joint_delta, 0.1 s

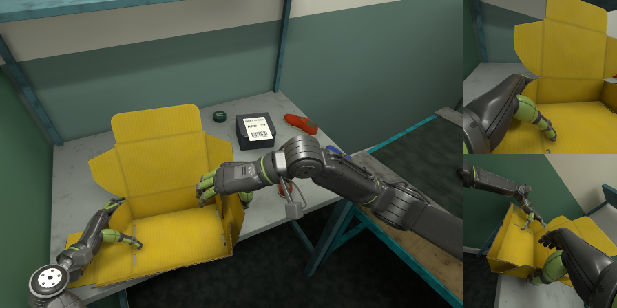R joints 51 18 -46 110 51 -73 1, 474 49 137, 21 19 -96, 44 86 27, 78, tips 15 1 125, 21 94 126, 4 94 126, -13 95 122, -27 94 107. L joints 28 20 11 70 78 -68 -19, 597 250 30, 13 -79 -60, -95 8 -31, 96, tips 16 17 120, 21 -107 124, 4 -106 125, -13 -107 122, -28 -104 102. Torso joints 359. Base. Camera 150 196 657, 63 -33 -71, -46 -89 1

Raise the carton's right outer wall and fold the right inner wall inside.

R455579562581549481554502t500499500i500500500m500500500r500500500l500502500 L497498501498501503492500t496501500i500501500m500499500 B500500500
